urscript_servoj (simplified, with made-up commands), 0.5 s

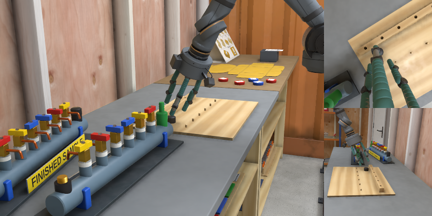R joints 35 -44 29 123 -82 14 69, 626 -86 72, 44 -14 -88, 15 -96 23, 58. Torso joints 732. Base. Camera 176 1028 397, 39 -88 -27, -92 -40 -2
servoj([0.6128, -0.7689, 0.5057, 2.1526, -1.4365, 0.2530, 1.2039])
rq_move(140)
set_torso([0.732])
set_base([0.000, 0.000, 0.0000])

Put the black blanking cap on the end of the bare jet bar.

servoj([0.7031, -0.8659, 0.5563, 2.1151, -1.5230, 0.2563, 1.3051])
